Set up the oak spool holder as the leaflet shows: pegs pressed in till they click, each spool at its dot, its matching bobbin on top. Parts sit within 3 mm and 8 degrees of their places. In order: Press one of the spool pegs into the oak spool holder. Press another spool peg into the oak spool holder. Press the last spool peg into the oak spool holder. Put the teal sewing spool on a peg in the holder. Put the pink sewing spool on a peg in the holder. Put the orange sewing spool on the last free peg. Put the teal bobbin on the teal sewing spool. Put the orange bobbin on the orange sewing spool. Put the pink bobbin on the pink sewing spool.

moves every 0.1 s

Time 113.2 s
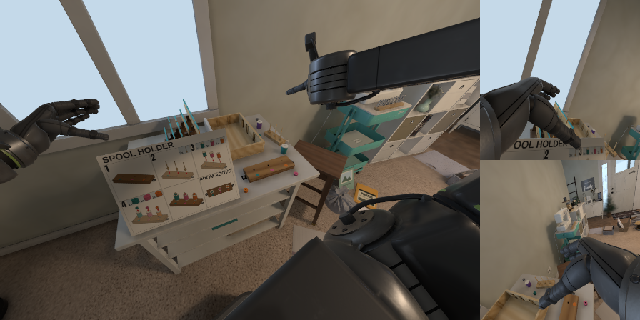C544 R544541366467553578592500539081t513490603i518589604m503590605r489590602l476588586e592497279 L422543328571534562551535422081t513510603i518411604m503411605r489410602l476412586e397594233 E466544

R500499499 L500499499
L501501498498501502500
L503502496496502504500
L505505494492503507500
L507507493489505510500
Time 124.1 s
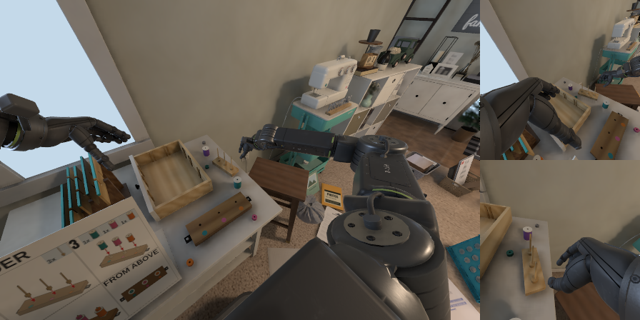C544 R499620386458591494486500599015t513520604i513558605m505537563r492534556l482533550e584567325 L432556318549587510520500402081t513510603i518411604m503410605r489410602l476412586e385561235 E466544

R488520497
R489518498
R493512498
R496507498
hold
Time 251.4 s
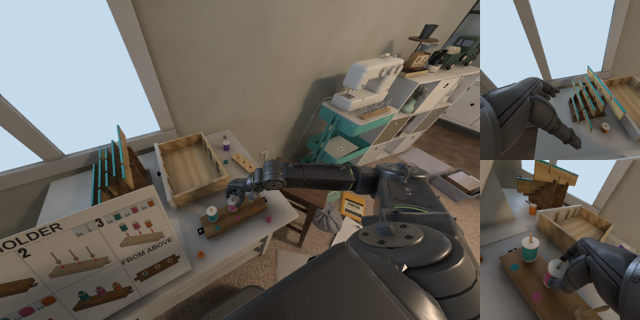C546 R493628325475593471424500565018t513518604i512559605m505538552r491536547l482535543e595579310 L374556290536587535569500428081t513510603i518411604m503410605r489410602l476412586e378549188 E474546

R501504499t500503500i500497500
Rt500499500i500501500
Rt500499500i500501500
Rt500498500i500502500
Rt500498500i500502500
Rt500495500i500505500m500500502r500499501l500500501
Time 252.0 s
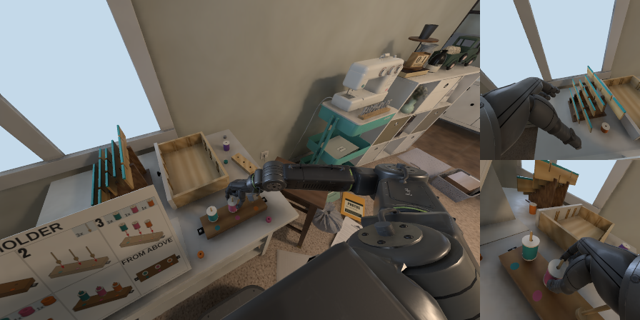C546 R493629325475593472424500565023t513515604i512562606m505538552r491536547l482535543e595580309 L374556290536587535569500428081t513510603i518411604m503410605r489410602l476412586e378549188 E474546

Rt500497500m500499505r500499504l501498502
Ri501503500m500498506r500499503l500499504
Rm500499506r500498503l500499503
Rm500500505r500498503
Rm500501503l500500503
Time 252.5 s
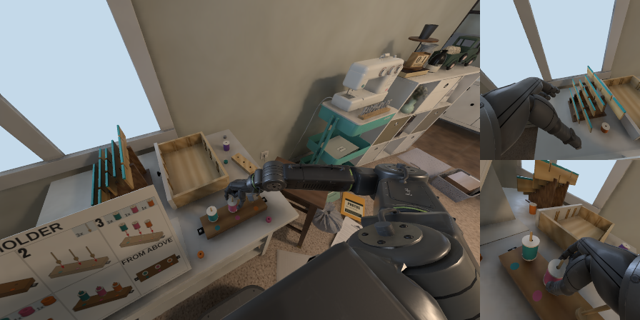C546 R493629325475593472424500565027t513512604i513567606m505536560r491533552l482533547e595580309 L374556290536587535569500428081t513510603i518411604m503410605r489410602l476412586e378549188 E474546

hold
Rr500500502
Rm500500501l501500501
hold
R501498500t500499500i500501500r500501501l501500501
R503489502
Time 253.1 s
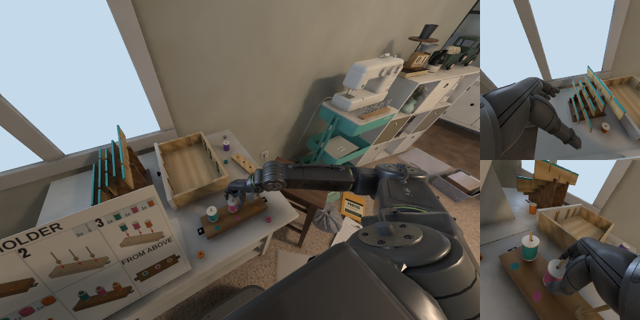C546 R493629325475593472424500565028t513511604i513567606m505536563r491533555l482533550e595580309 L374556290536587535569500428081t513510603i518411604m503410605r489410602l476412586e378549188 E474546

R505477505
R505464509
R501456513
R485459515498501502500
R467466516496501503500
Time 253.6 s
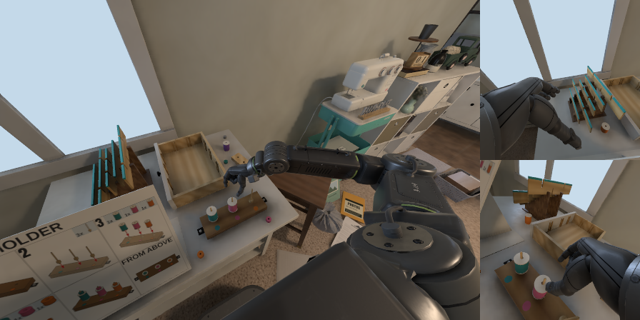C546 R491613330474592471425500566028t512511604i513568606m505536563r491534555l482533550e595575312 L374556290536587535569500428081t513510603i518411604m503410605r489410602l476412586e377549188 E474546

R450475515495501504500e455518528
R442482514495501505500e445518529
R438488513496501504500
R437491511
R437494510499500502500
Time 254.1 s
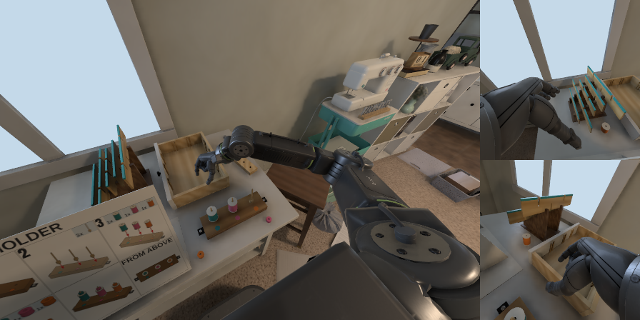C546 R465607336470589465425501566028t513511604i513568606m505536563r491534555l482533550e572582323 L375556290536587535569500428081t513510603i518411604m503410605r489410602l476412586e378549188 E474546

R436497510
R436500509
R436502508
R441508504
R447513500
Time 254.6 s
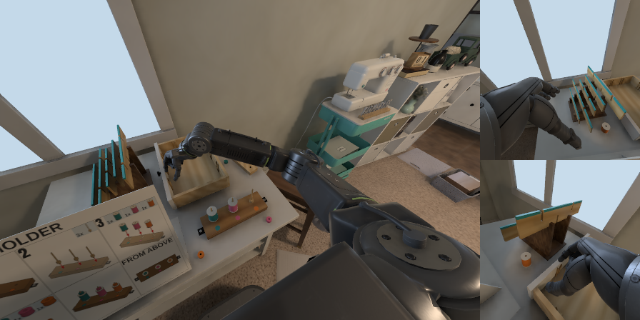C546 R437608339470588464425501566029t513511604i513568606m505536563r491534555l482533550e544585327 L375556290536587535569500428081t513510603i518411604m503410605r489410602l476412586e378549188 E474546

R455517496
R462520494
R468523491
R472526490
R475529488
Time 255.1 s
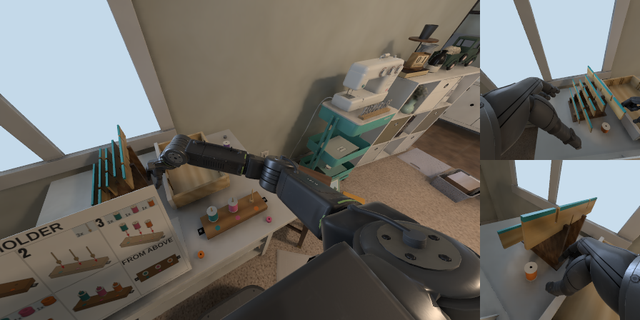C546 R421617336470588464425501566029t513511604i513568606m505536563r491534555l482533550e527587323 L375556290536587535569500428081t513510603i518411604m503410605r489410602l476412586e378549188 E474546

R477529487e478508488
R482525488
R487520490
R493513494
R496507496
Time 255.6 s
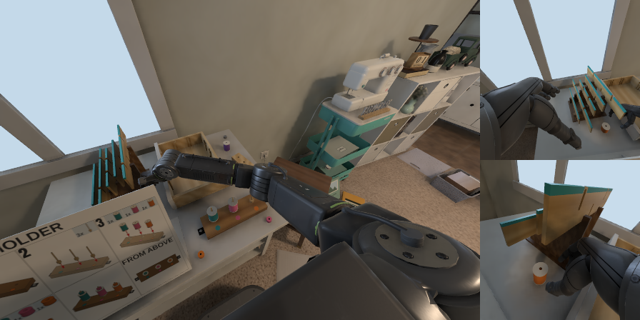C546 R413626332469588464425501566028t513511604i513568606m505536563r491534555l482533550e520590319 L375556290536587535569500428081t513510603i518411604m503410605r489410602l476412586e378549188 E474546

hold
R500501499
hold
hold
hold
R496506497
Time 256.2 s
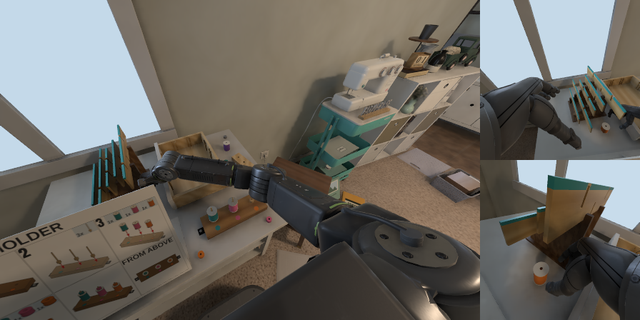C546 R413627332469588465425500566028t513511604i513568606m505536563r491534555l482533550e519591318 L375556290536586535569500428081t513510603i518411604m503410605r489410602l476412586e378549188 E474546

R491514494
R486520491
R486522490
R488519490
R491515491
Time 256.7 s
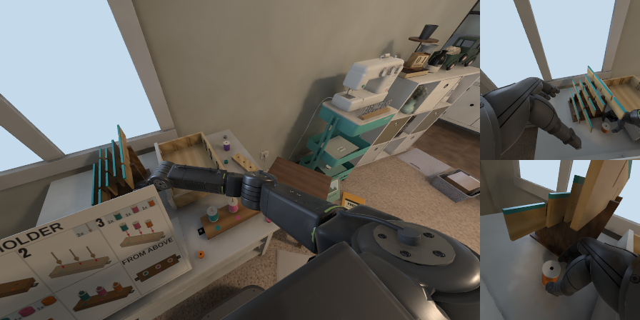C546 R407636328469588464425501566028t513511604i513568606m505536563r491534555l482533550e513593314 L375556290536586535569500428081t513510603i518411604m503410605r489410602l476412586e378549188 E474546

R495510494501501501500
R497506496
R499503497
R500501498500500500500
hold
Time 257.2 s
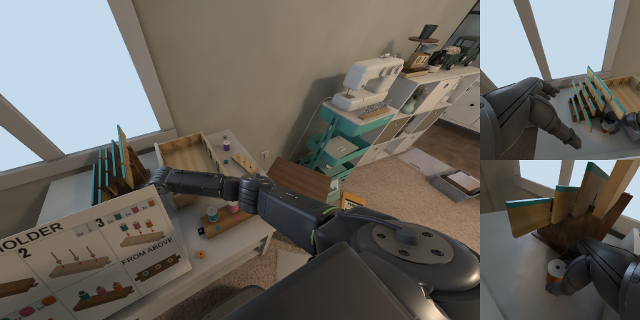C546 R405638327468588465426500567028t513511604i513568606m505536563r491534555l482533550e511594312 L375556290536586535569500428081t513510603i518411604m503410605r489410602l476412586e378549188 E474546

Rt500503500i500497500
Rt500505500i500495500
Rt500505500i500495500
Rt500505500i500494500
Rt500504500i500494500
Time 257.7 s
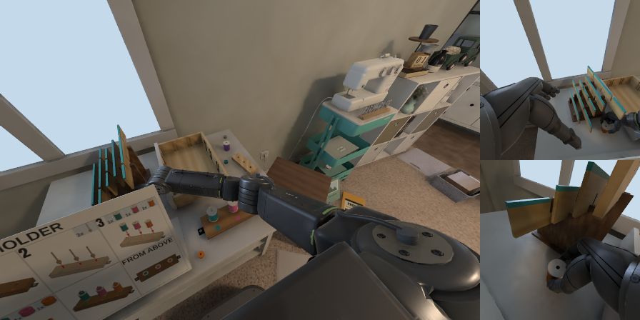C546 R405638327469588465426500567020t513516605i513561606m505536563r491534555l482533550e511594312 L375556290536586535569500428081t513510603i518411604m503410605r489410602l476412586e378549188 E474546

Rt500504500i500494500
Ri500496499
Rt501508499i501492498m500500498r500500498l500500498
Rt501513497i502488496m500500497
Rr500500497
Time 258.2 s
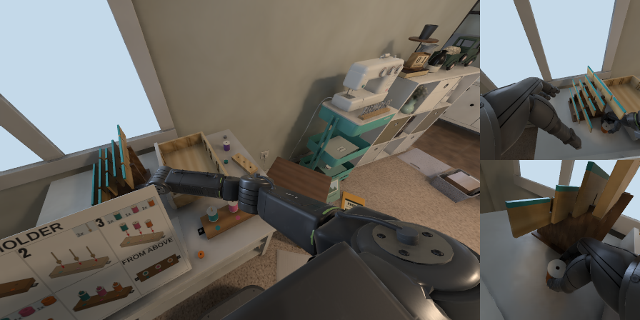C546 R405638327469588465426500567018t513517605i513559605m505537560r492533554l482533548e511594312 L375556290536586535569500428081t513510603i518411604m503410605r489410602l476412586e378549188 E474546

R502498500t501514497i501487497m500500497l501500498
R504495501r500500498
R506492503m500500497r500500498l501500498
R509487506
R512484508m500500497r500500498l500500498
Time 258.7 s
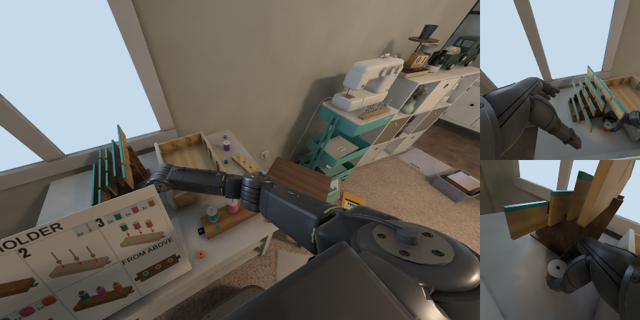C546 R407636328469588465426500567018t513517604i512559605m505537556r492533551l483533546e513594313 L375556290536586535569500428081t513510603i518411604m503410605r489410602l476412586e378549188 E474546

R515479509
R517476510500500501500t500513497m500500498r500501498l500500498
R518472510499500501500
R519469510499501501500m500501498l500501499e518489515
R520466510499501501500
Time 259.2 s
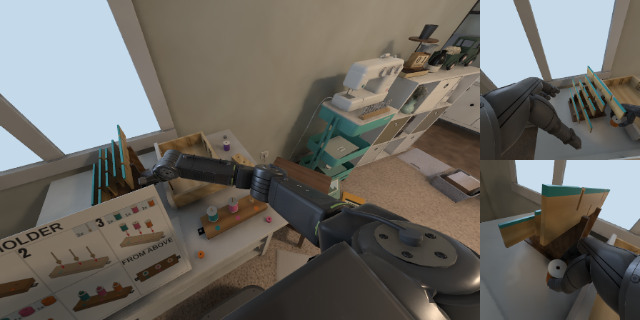C546 R414624333467588465426499567018t512518604i512559605m505537553r492534548l482534544e520591319 L375556290536586535569500428081t513510603i518411604m503410605r489410602l476412586e378549188 E474546

R520463509499501502500r500501499l500501499
R522460508498500502500
R524458507
R527459505499500501500
R530462502r499501499l500501500
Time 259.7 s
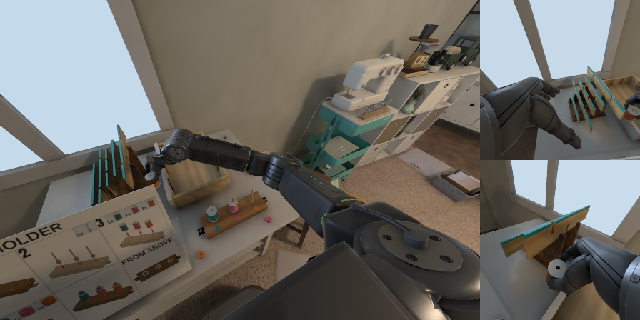C546 R424607336465587464427498568018t512518604i512559605m505538553r492535548l482535543e529586325 L375556290536586535569500428081t513510603i518411604m503410605r489410602l476412586e378549188 E474546

R540471498500499499500
R547480495501498498500
R544492494501498497500e537496505
R533501495e528498502
R520506496500499498500
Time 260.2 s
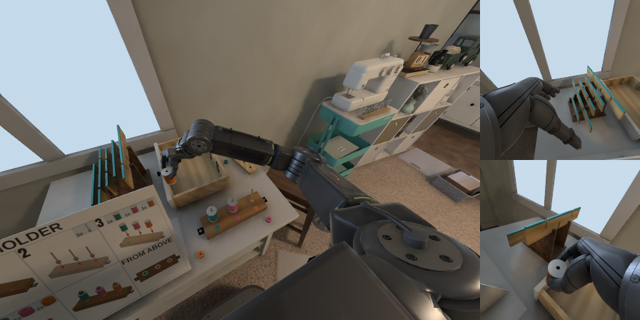C546 R441601335467588465426499567018t512518604i512559605m505538553r491536547l481536543e544584328 L375556290536586535569500428081t513510603i518411604m503410605r489410602l476412586e378549188 E474546

R512505498
R507503499
hold
hold
hold
hold
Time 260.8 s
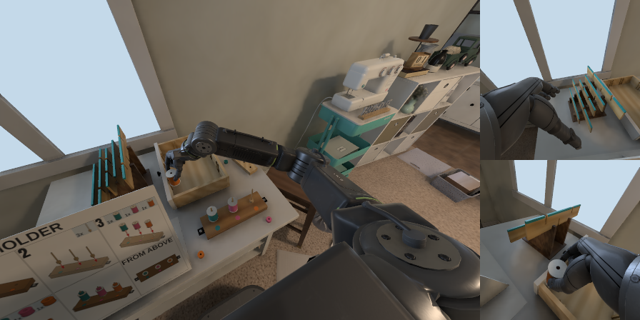C546 R443603335468588465426500567018t512518604i512559605m505538553r491536547l481536543e548584328 L375556290536586535569500428081t513510603i518411604m503410605r489410602l476412586e378549188 E474546

R512499499
R525499499500501500500
R541498499500503500500
R553498498500504500500
R561498498500504500500
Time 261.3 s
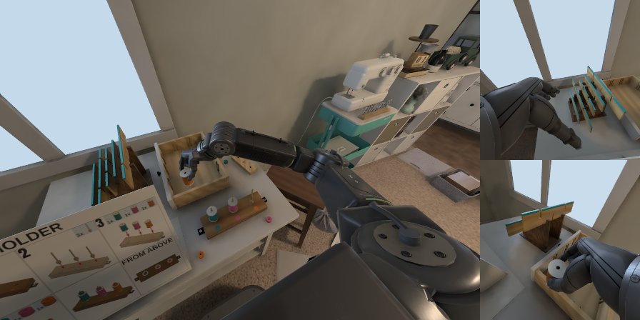C546 R455602335467588466428499569018t512518604i512559605m505538553r491536547l481536543e559584326 L375556290536586535569500428081t513510603i518411604m503410605r489410602l476412586e378549188 E474546

R564499498500504499500
R564499498500503499500
R564498498499503499500
R565498498499504500500
R565498498499504500500
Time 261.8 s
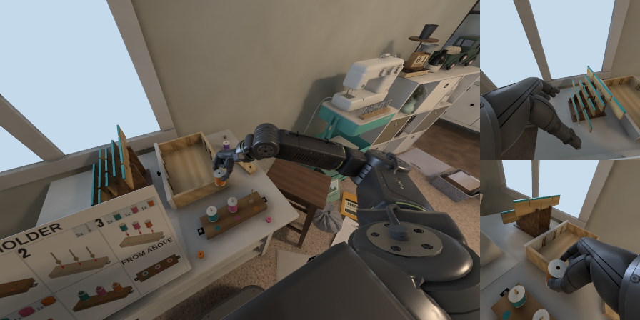C546 R485602335465588469433499574018t512518604i512559605m505538553r491536547l481536543e587577317 L375556290536586535569500428081t513510603i518411604m503410605r489410602l476412586e378549188 E474546

R564499498500504500500
R561500498500504499500
R553506498500503499500
R542513499
R526517499500501500500
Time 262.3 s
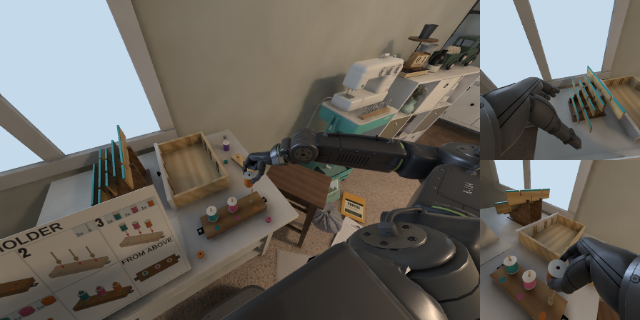C546 R508604334464589471436499577018t512518604i512559605m505538553r491536547l481536543e608559303 L374556290536586535569500428081t513510603i518411604m503410605r489410602l476412586e378549188 E474546

R514516500
R506512499
R503507499
R501503499
hold
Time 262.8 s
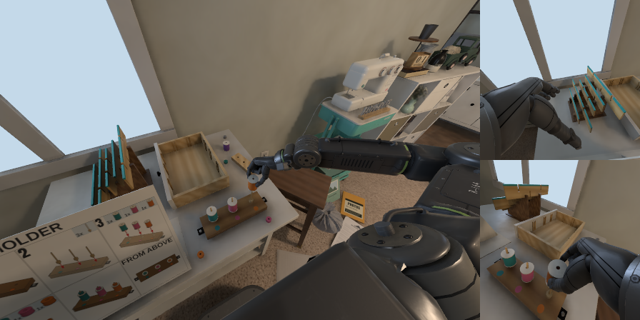C546 R510609334464588471437500577018t512518604i512559605m505538553r491536547l481536543e609557300 L374556290536587535569500428081t513510603i518411604m503410605r489410602l476412586e378549188 E474546

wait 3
R500500499
R500502499499500500500
R500504499
R500505500
R501506500
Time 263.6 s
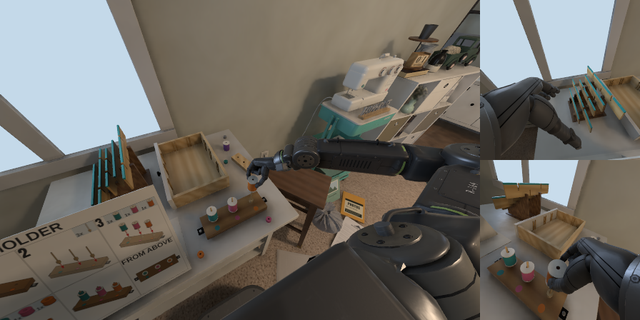C546 R510610334464588470437500577018t512518604i512559605m505538553r491536547l481536543e609558301 L374556290536587535569500428081t513510603i518411604m503410605r489410602l476412586e378549188 E474546

R501506499
R501506499
R501506499
R501506499
hold
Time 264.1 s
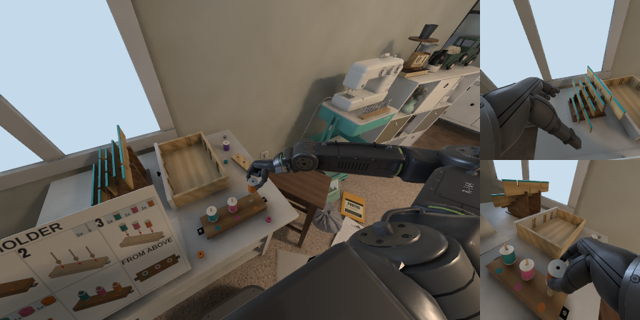C546 R510613334464588470437500577018t512518604i512559605m505538553r491536547l481536543e609559301 L374556290536587535569500428081t513510603i518411604m503410605r489410602l476412586e378549188 E474546

hold
hold
R500510499
R501521500
R501531500
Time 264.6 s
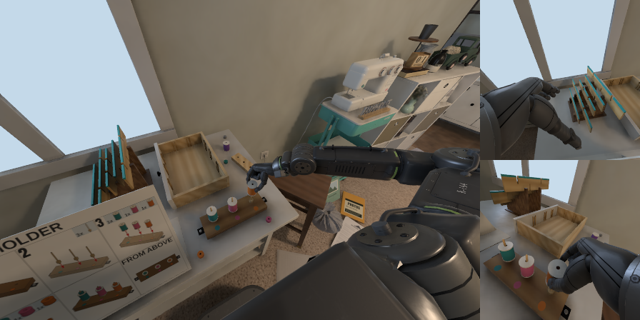C546 R510618335464588470437500577018t512518604i512559605m505538553r491536547l481536543e608560301 L374556290536587535569500428081t513510603i518411604m503410605r489410602l476412586e378549188 E474546

R501534500t499513497
R501529499
R501523499
R501514499
R500509499t501510498i502490498
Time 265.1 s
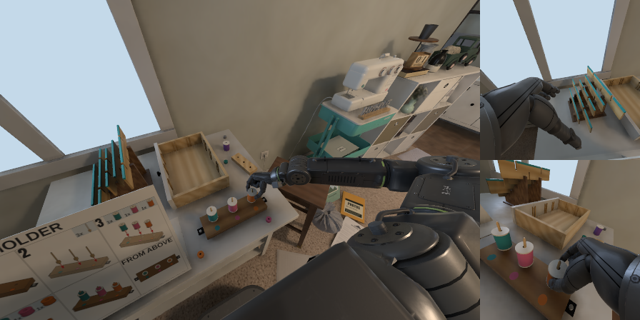C546 R510629335464588470437500577018t511518604i512559605m505538553r491536547l481536543e607566302 L374556290536587535569500428081t513510603i518411604m503410605r489410602l476412586e378549188 E474546

Rt500503500i500497500
Rt500499500i500501500
R501500500t500499500
Rt500498500i500501500
Rt500498500i500502500
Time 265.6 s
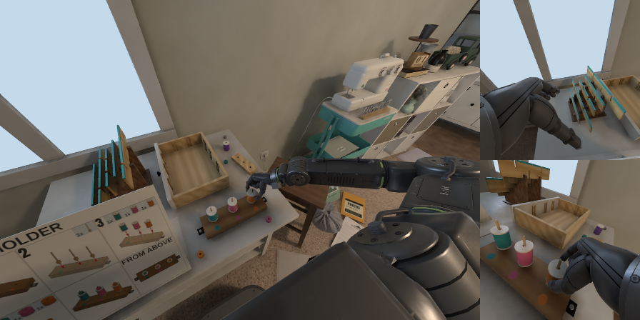C546 R510630335464588470437500577022t511515604i512561606m505538553r491536547l481536543e606567302 L374556290536587535569500428081t513510603i518411604m503410605r489410602l476412586e378549188 E474546

Rt501495500i500506500m500500501r500499501l500499501
Rt501497500i500505500m500499505r501498503l500500502
Rt501498500m500498506r500499505l500499503
Rt501500500m500499506l501498505
Rm500500505r500500502
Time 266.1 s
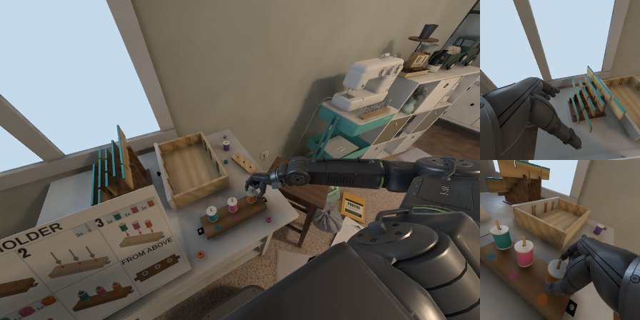C546 R510630335464588470437500577026t512512604i512567606m505536560r491534552l482533547e606567302 L374556290536587535569500428081t513510603i518411604m503410605r489410602l476412586e378549188 E474546

Rr500500502l500500501
Rl500500501
Rr500500502
Rl501499502
Rr500500502
R502499500
R510498506
R519496515
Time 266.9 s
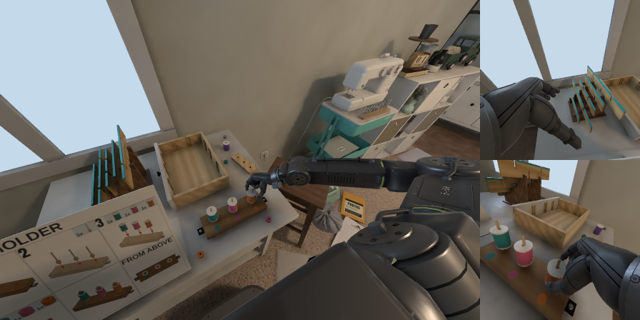C546 R511629335464588470437500577027t512512604i512567606m505536562r492534555l482532550e607566302 L374556290536587535569500428081t513510603i518411604m503410605r489410602l476412586e378549188 E474546

R529494528
R532492539t500503500i500497500
R520494549501502499500t500505500i500495500
R501496555502504497500i500494500e483518518
R480500554503505496500t500501500i500498500e471530527
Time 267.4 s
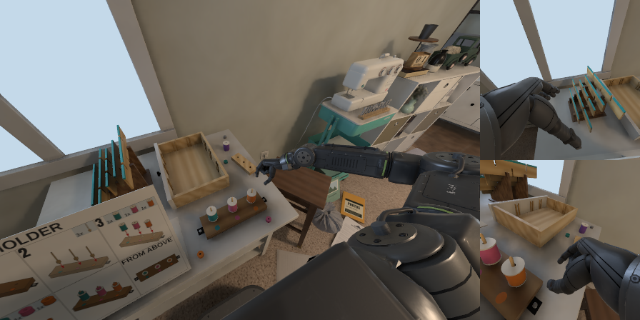C546 R520627353464589471438501579021t512516604i512562606m505536562r491534555l482532550e606565304 L374556290536587535569500428081t513510603i518411604m503410605r489410602l476412586e377549188 E474546

R466501552503506495500t501506499i501493499m500500499r500500499l500500499
R458503549503506496500t500501500i500499500m500500501r500499500l500501500
R456503548504506496500t500502500i500497500m500500501
R455503548504506496500t500499500i500502500r500500501
R455503547504506495500i500501500
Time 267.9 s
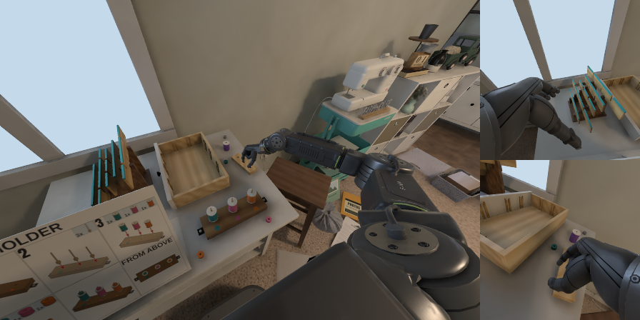C546 R503629376467592477444501583016t512519604i513559605m505536562r492533555l482533550e586579317 L374556290536587535569500428081t513510603i518411604m503410605r489410602l476412586e378549188 E474546

R457503546504506495500l500499500
R460502542504506496500
R468502533504505497500
R477501523
R486501513502502498500
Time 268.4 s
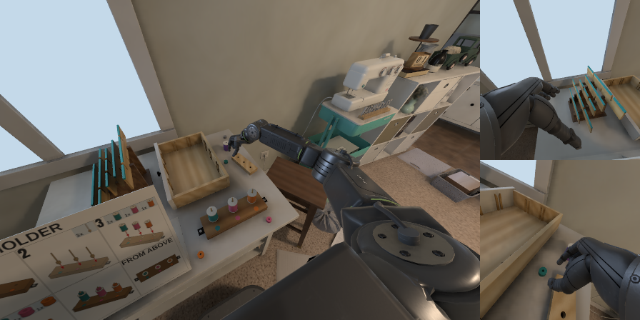C546 R488630393471594482450501587017t513518604i513560605m505536563r492534556l482532550e564583326 L375556290536587535569500428081t513510603i518411604m503410605r489410602l476412586e378549188 E474546

R493500507502502499500
R497500503
hold
hold
hold
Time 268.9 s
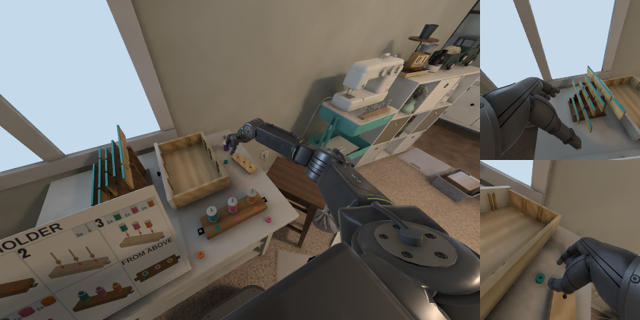C546 R486630395471595484452500588017t513518604i513560605m505536563r492534556l482532550e561583326 L375556290536587535569500428081t513510603i518411604m503410605r489410602l476412586e378549188 E474546

R497508498
R494518496
R491529494
R490533494
R491530494
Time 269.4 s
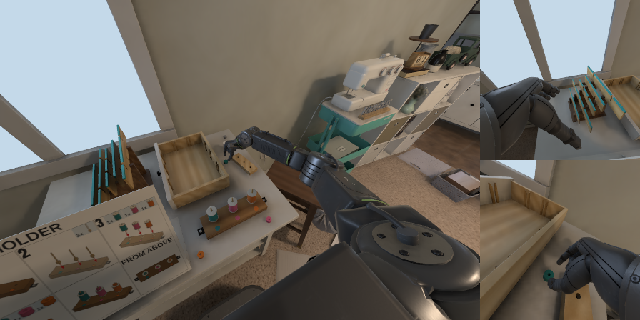C546 R482640393471594484452500588017t513518604i513560605m505536563r492534556l482532550e557586325 L375556290536587535569500428081t513510603i518411604m503410605r489410602l476412586e378549188 E474546

R494524495e488507498
R497514497
R499506498
hold
Rt500502501i500497500
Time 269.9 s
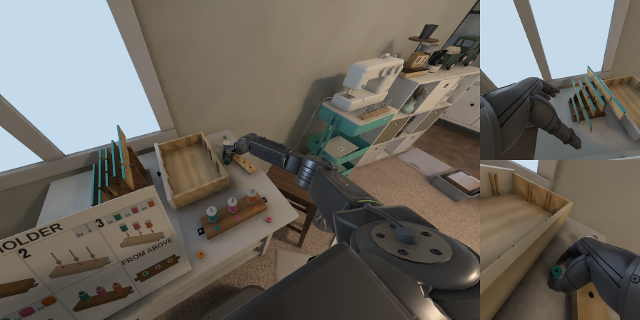C546 R481646392471595484452500588017t513518604i513560605m505536563r492534556l482532550e554588325 L375556290536587535569500428081t513510603i518411604m503410605r489410602l476412586e378549188 E474546

Rt500504501i500495500
Rt500505500i500495500
Rt500506500i500494500
Rt500505500i500494500
Rt500502500i500496500
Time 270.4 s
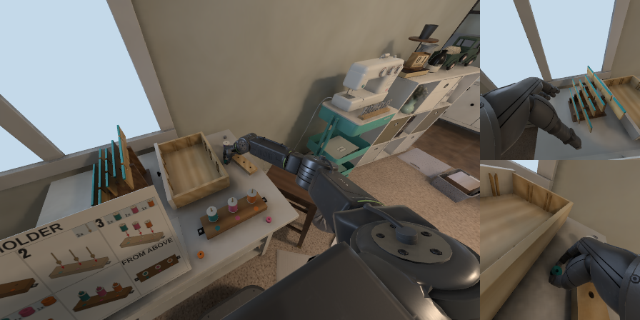C546 R481646392471595484452500588009t513523605i513553606m505536563r492534556l482532550e554588325 L375556290536586535569500428081t513510603i518411604m503410605r489410602l476412586e378549188 E474546

Rt500504498i500495498m500500499r500500499
Rt501509497i502491497m500500498r500500498l501501498
R501498499t501513496i502488496m500500497r500500497
R501488499i502489496m500500497l501500498
R501478499m500500497r500500498l500500498
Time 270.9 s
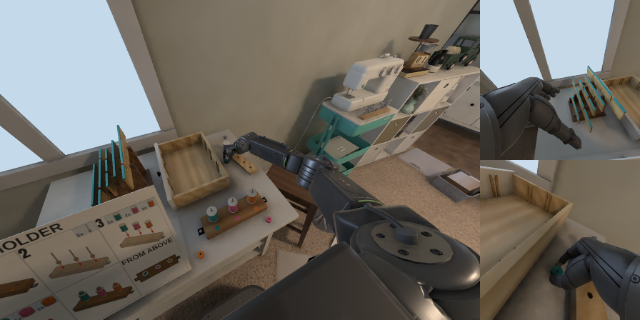C546 R481644392471595484452500588007t513524604i513552605m506536559r492534553l483533548e555588325 L375556290536587535569500428081t513510603i518411604m503410605r489410602l476412586e378549187 E474546

R501473500m500500497r500500498l500500498
R501474499t501512497r500500498l500500498
R500482499m500500497r500500498l500500498
hold
Rm500500498r500500498l500501498
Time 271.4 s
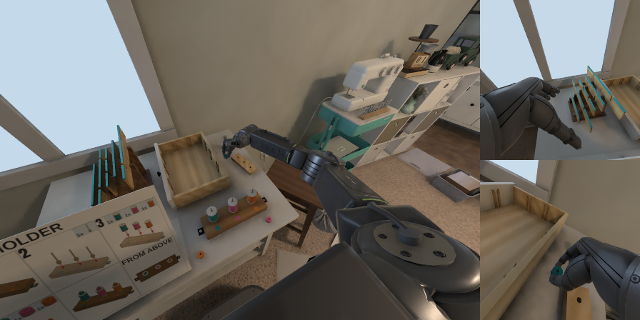C546 R481636392472595484452500588007t512525604i513552605m506537555r492534550l482533545e557585326 L375556290536586535569500428081t513510603i518411604m503410605r489410602l476412586e378549188 E474546

hold
Rt502512497m500501498r500501498
R502498498
R506492491500499500500
R511484482500497500500
R516475468500496500500
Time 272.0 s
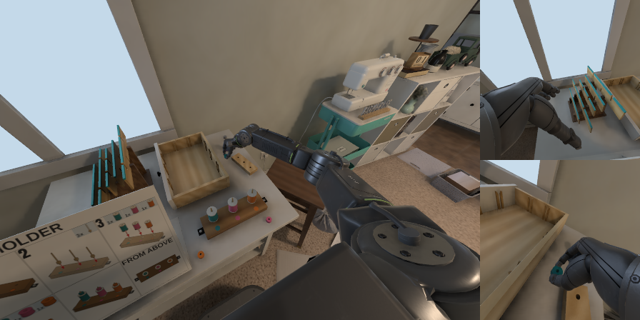C546 R482633390472595484451500587007t513525604i513552605m506538553r492534548l482534544e561584325 L375556290536586535569500428081t513510603i518411604m503410605r489410602l476412586e378549187 E474546

R518468457500495500500
R517466448500495500500
R513466443499494500500r500501499l500501499e541484489
R507470439499493500500e534484490
R501474437499491500500
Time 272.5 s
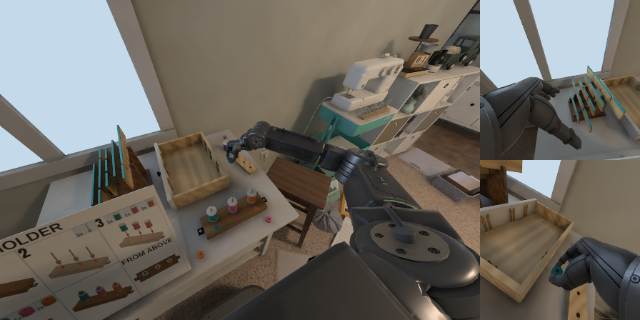C546 R488619368473595483444499583007t513525604i513552605m506538553r492535547l482535543e580578321 L375556290536586535569500428081t513510603i518411604m503410605r489410602l476412586e378549188 E474546

R494478435499489500500
R489482435499489500500
R484486435498489500500
R481489435498490500500
R479490435499490500500
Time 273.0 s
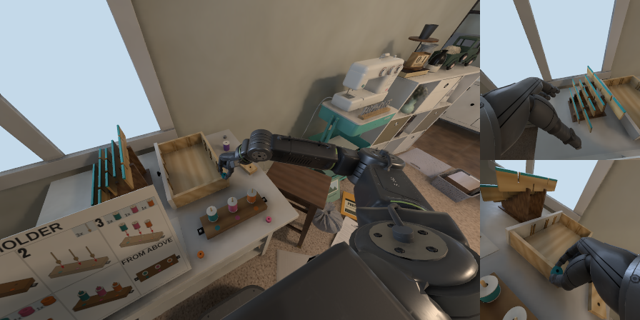C546 R484612340476595479433500574007t513525604i513552605m506538553r492535547l482535543e584577319 L374556290536587535569500428081t513510603i518411604m503410605r489410602l476412586e378549188 E474546

R479492437499491500500
R481498443499492500500
R484505452499493500500
R489512468
R495515482
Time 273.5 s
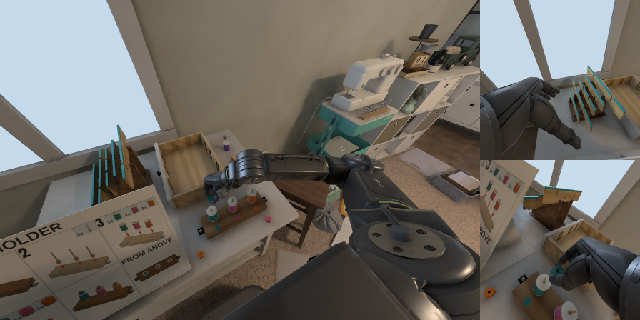C546 R476612317479595476425500566007t513525604i513552605m506538553r492535547l482535543e578583320 L375556290536587535569500428081t513510603i518411604m503410605r489410602l476412586e378549188 E474546

R499513492
R501508497500499501500
R501504499
hold
hold
